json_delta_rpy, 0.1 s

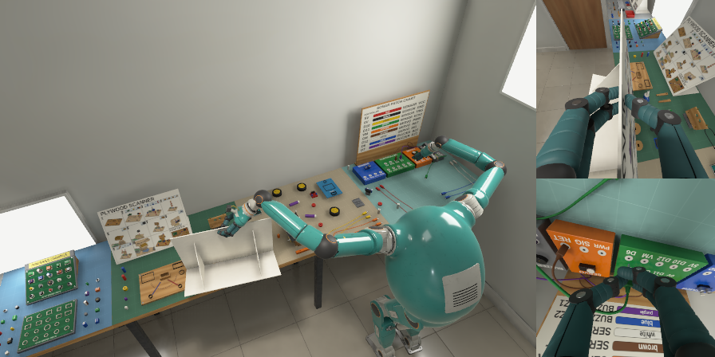R 627 -425 933, 56 6 -83, -25 96 -10, 0, tips 0 -5 143, 12 -3 142, -12 14 148. L 287 850 1216, 15 77 -62, 98 -18 2, 0, tips 0 5 145, 12 -11 145, -12 -6 145. Base. Camera -689 894 2305, 73 -20 -66, -33 -94 -8

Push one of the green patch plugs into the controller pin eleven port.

{"right": {"position": {"x": 5.3, "y": 26.8, "z": 0.6}, "thumb": {"thumb_x": 0.0, "thumb_y": -4.1, "thumb_z": 2.0}, "index": {"index_x": 0.0, "index_y": 2.3, "index_z": 1.1}, "middle": {"middle_x": 0.0, "middle_y": 4.1, "middle_z": 1.0}}}
